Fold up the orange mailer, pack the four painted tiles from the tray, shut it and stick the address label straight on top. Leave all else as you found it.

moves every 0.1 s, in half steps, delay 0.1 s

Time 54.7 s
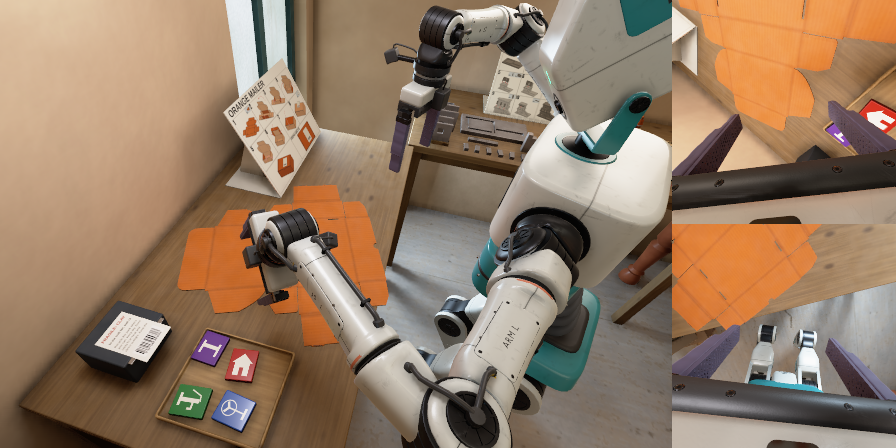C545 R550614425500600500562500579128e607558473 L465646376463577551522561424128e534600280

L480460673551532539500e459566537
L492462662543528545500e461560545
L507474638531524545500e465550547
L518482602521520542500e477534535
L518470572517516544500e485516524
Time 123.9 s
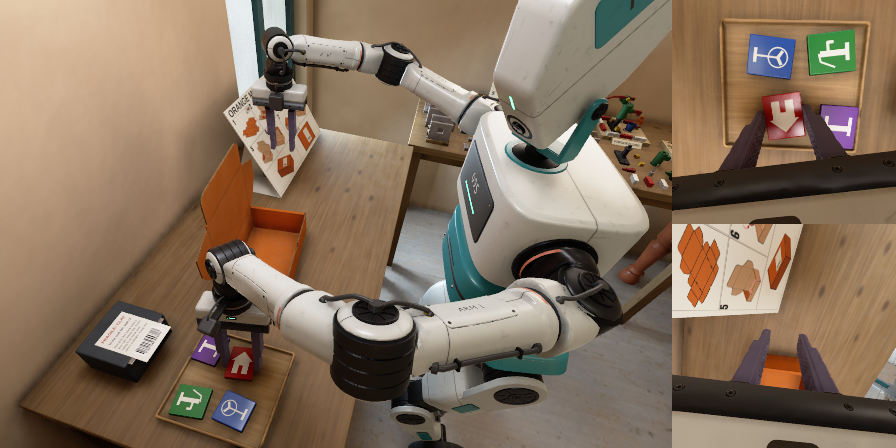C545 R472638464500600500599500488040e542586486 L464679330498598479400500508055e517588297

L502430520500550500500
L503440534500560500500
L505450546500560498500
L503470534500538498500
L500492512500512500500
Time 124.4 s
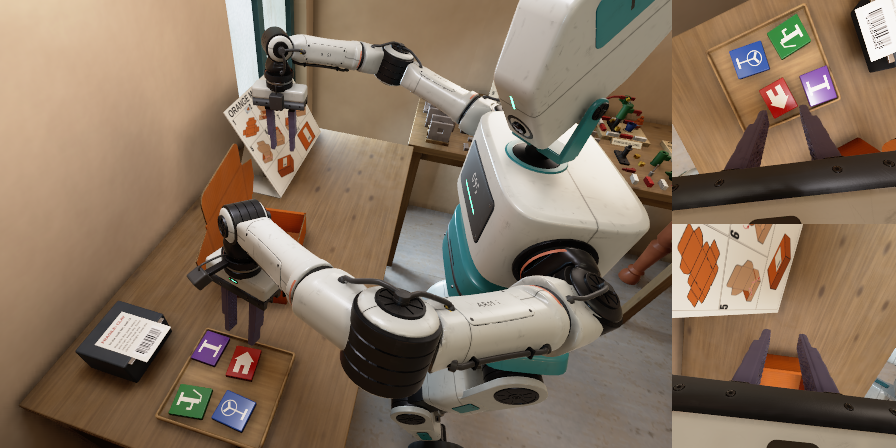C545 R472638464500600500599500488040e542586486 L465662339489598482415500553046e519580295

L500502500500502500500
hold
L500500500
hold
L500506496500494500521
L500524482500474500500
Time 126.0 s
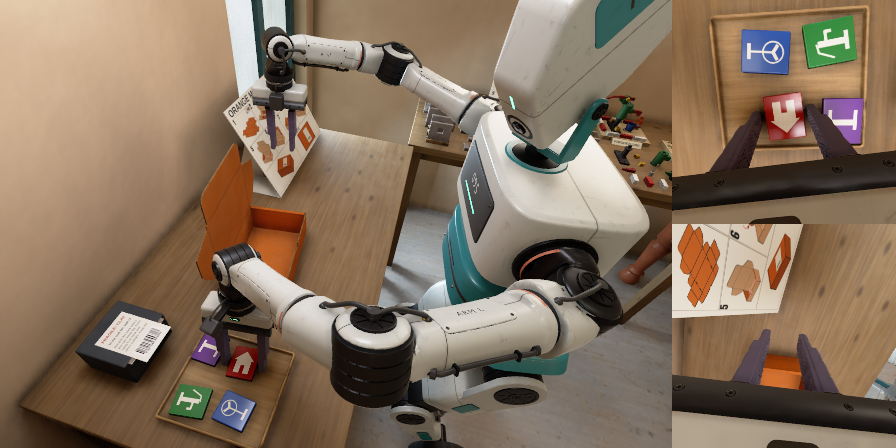C545 R472638464500600500599500488040e542586486 L464684331497598479401500516067e516591296

L500500500
hold
L500492500
L500466500500500500492
L500436504500506500500
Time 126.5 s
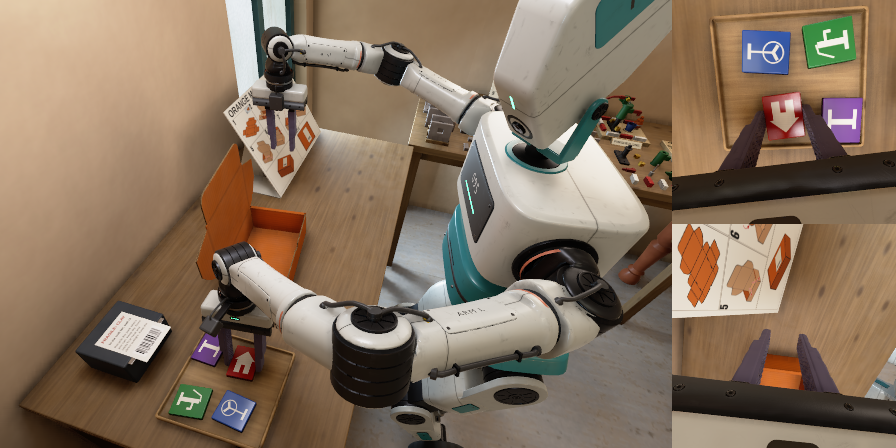C545 R472638464500600500599500488040e542586486 L464682331497598479401500516054e517590296

L500422514500532500500e512456494
L503424530500558500500e514454494
L505434546500568500500
L505446560500570498500
L506464572498570498500
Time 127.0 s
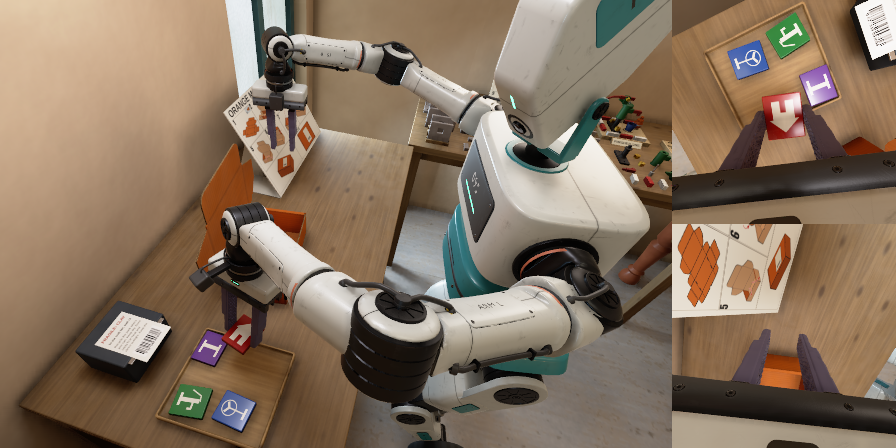C545 R472638464500600500599500488040e542586486 L465663339488598483418499557054e520580294

L504478582500570500500
L502488584500570500500
L500496584500568500500
L500500584502568500500
L498502586502564500500e489506542
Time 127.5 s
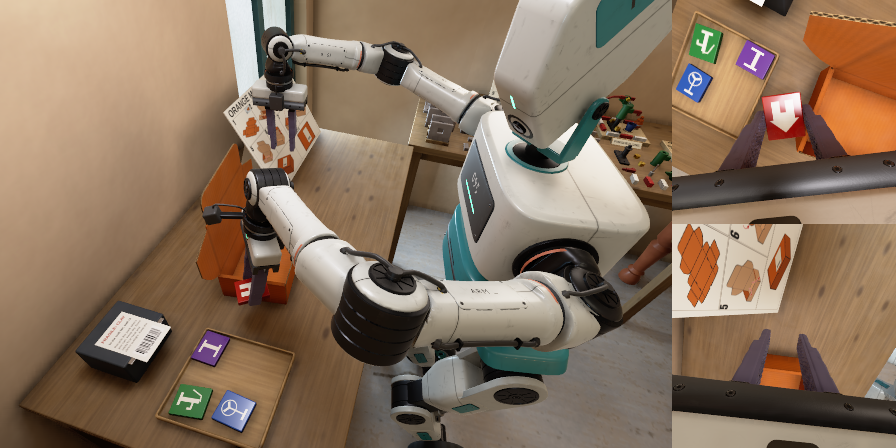C545 R472638464500600500599500488040e542586486 L466658362480598494471501596054e517579302

L494500586500542500500
L492500588500520500500
L490502590502512502500
L490502590502510502500
L490502590500510500500
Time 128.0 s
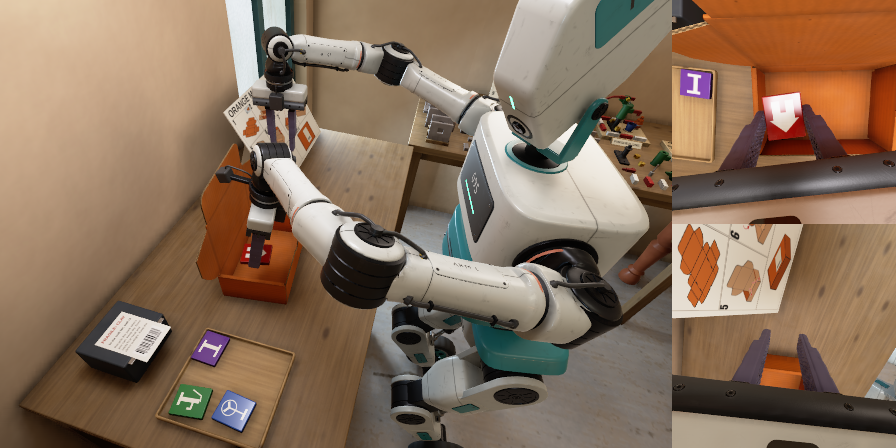C545 R472638464500600500599500488040e542586486 L464659389480598500502500600054e514583324

L488504590500510502500
L486506588500510502500
L486508582502510502500
L487510562502508502500
L489508536500504502500
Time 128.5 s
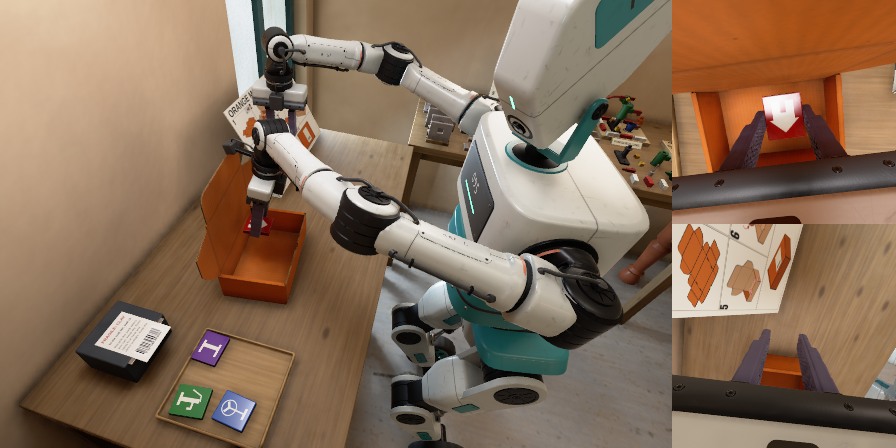C545 R472638464500600500599500488040e542586486 L461661412480598502511500599054e518591350

L492504516500502502500
hold
hold
hold
hold
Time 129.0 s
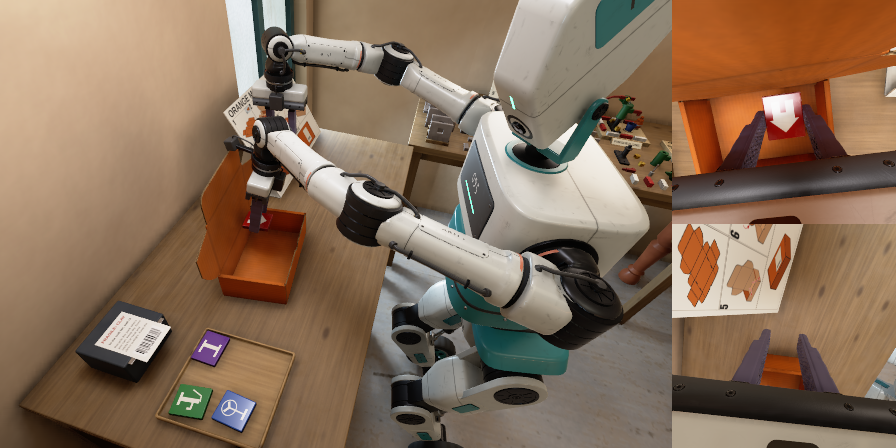C545 R472638464500600500599500488040e542586486 L460661414479598502512500599054e519592353

hold
hold
L498498500
hold
L500500502
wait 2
L498526500
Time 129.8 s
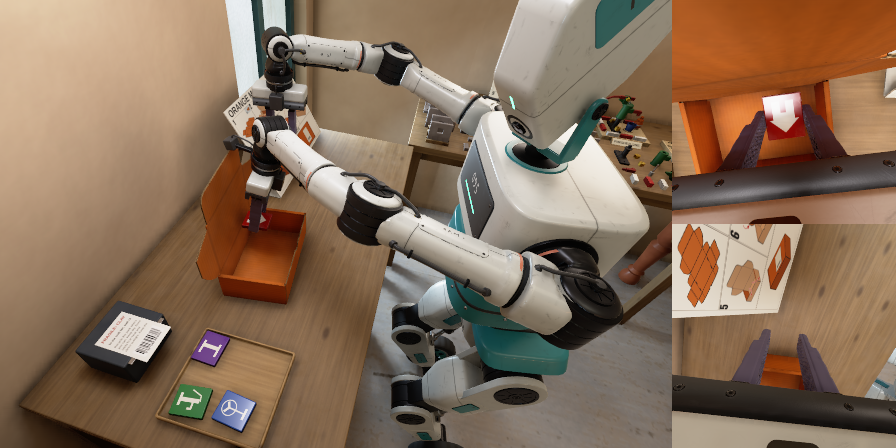C545 R472638464500600500599500488040e542586486 L460661414479598502512500599054e520592353

L496568500
L496590500
L496588500
L498566500
L498540500500500500510
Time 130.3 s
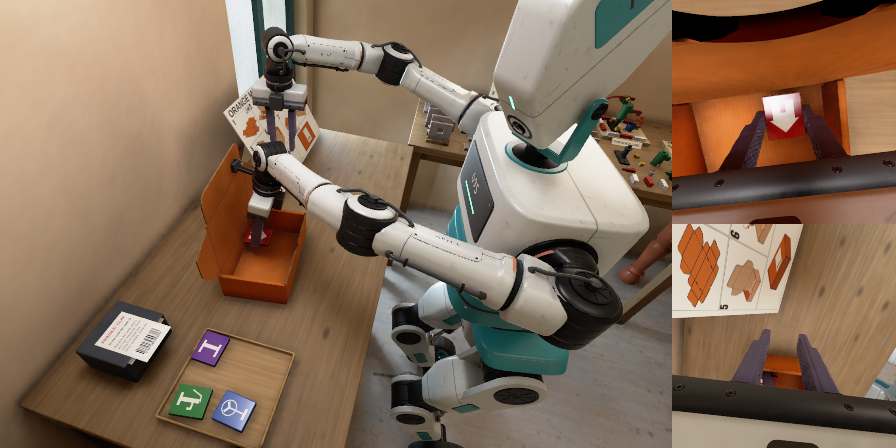C545 R472638464500600500599500488040e542586486 L459678414480598502512500599054e520602355

L498520500500500500509
L500506500
hold
hold
L502472500
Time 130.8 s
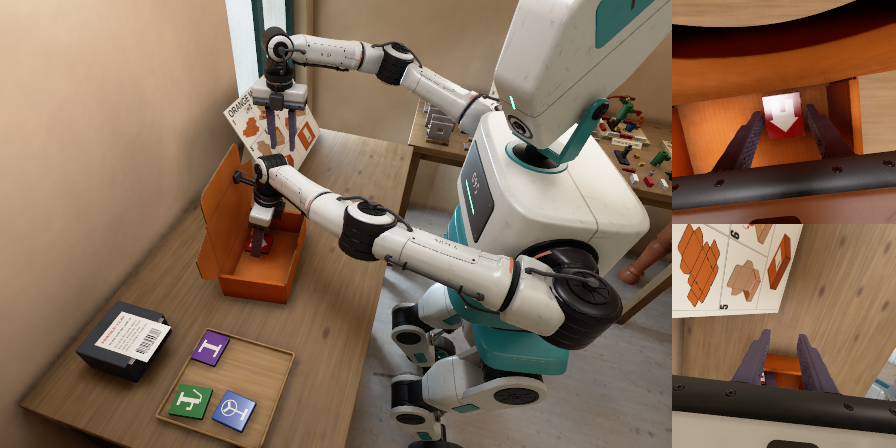C545 R472638464500600500599500488040e542586486 L459684414480598502512500599063e520606356

L506426500
L510406486500498500500
L515416466500494500500
L517438444502490500500
L518456426500488498500e486442410
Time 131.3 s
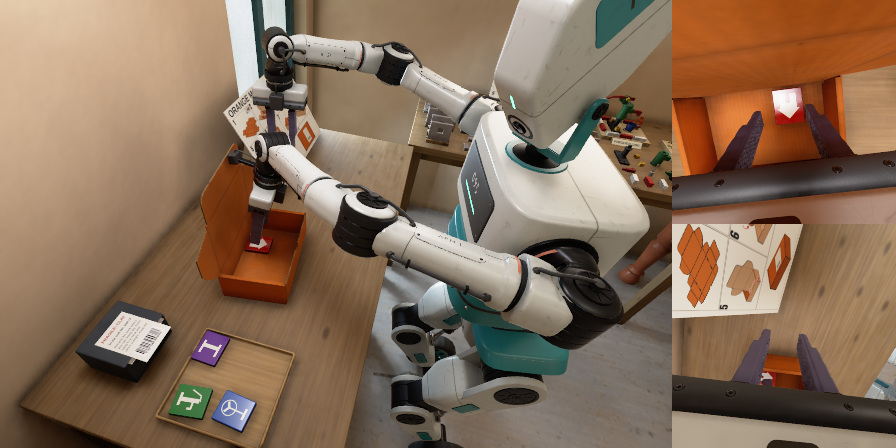C545 R472638464500600500599500488040e542586486 L461667411479598502510500599063e517593347

L518472416500490498500e490454410
L518484412500490498500
L516492408500488498500
L514496406498488498513
L512498404498480498500
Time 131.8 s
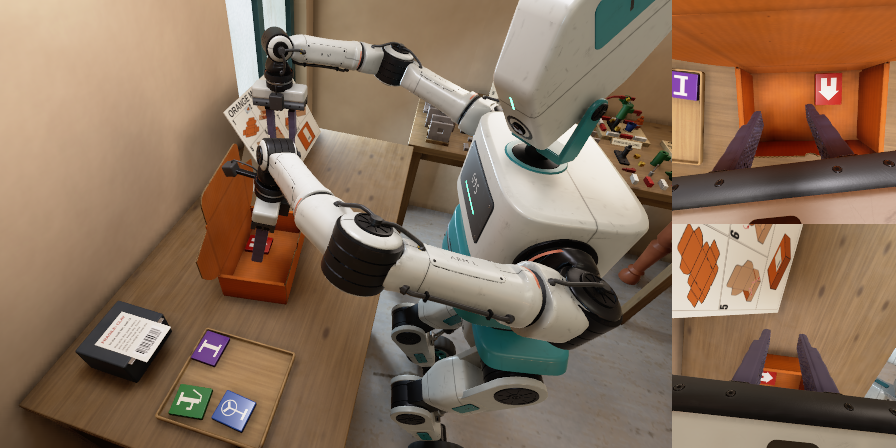C545 R472638464500600500599500488040e542586486 L465659388478598501500499600063e514582321

L510498402500464498500
L508498398500456498500
L506500398498454498500
L502500398498452498500e519488446
L500502398500452498500e521490446
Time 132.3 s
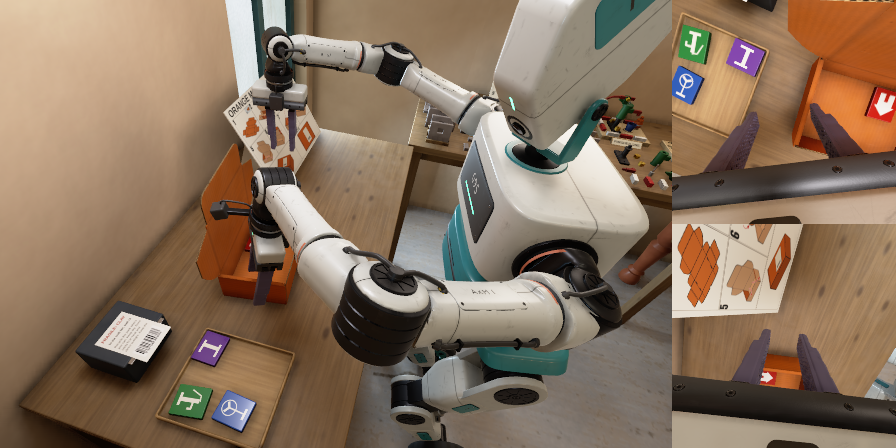C545 R472638464500600500599500488040e542586486 L468658360480598494467499594076e518579300

L498504400500452500500
L498508398498452500500
L496510400498454498500
L494514400500454500500
L492524402500454500500
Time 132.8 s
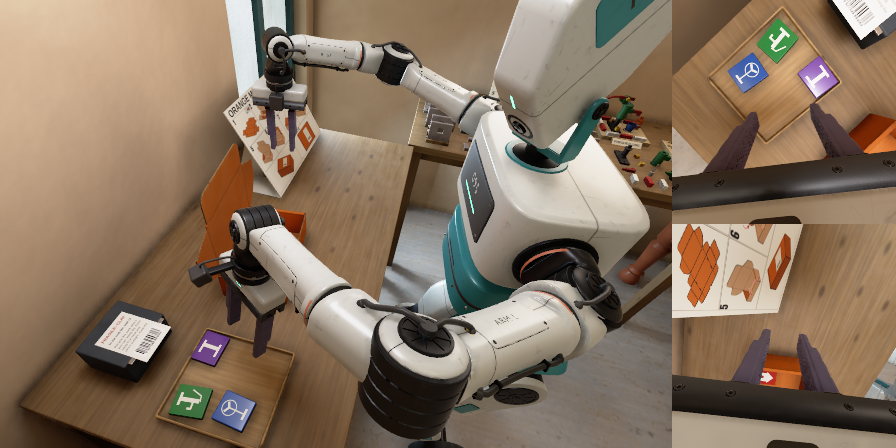C545 R472638464500600500599500488040e542586486 L467660332486598486428500570076e524579285

L492534406498454500500e513514472
L492536426498460500500
L495532454500472500500
L497524476500484500500
hold
